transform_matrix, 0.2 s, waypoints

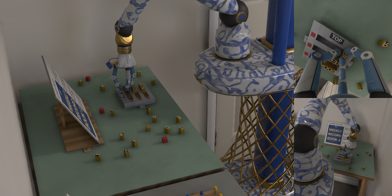R 484 -127 43, 8 13 -99, 2 -99 -13, 16, tips 0 -16 145, 15 7 146, -14 6 146. Base. Camera 915 1582 990, -25 -83 -50, -95 32 -5
matrix: 0.996 0.024 0.082 0.484 0.014 -0.992 0.128 -0.127 0.085 -0.127 -0.988 0.043; gripper: 0.016; thumb: 0.000 -0.016 0.145; index: 0.015 0.007 0.146; middle: -0.014 0.006 0.146
base: 0.000 0.000 0.000

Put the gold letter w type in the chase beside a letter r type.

matrix: 0.997 0.021 0.081 0.483 0.010 -0.991 0.131 -0.126 0.083 -0.130 -0.988 0.043; gripper: 0.020; thumb: 0.000 -0.019 0.146; index: 0.016 0.009 0.147; middle: -0.016 0.009 0.146
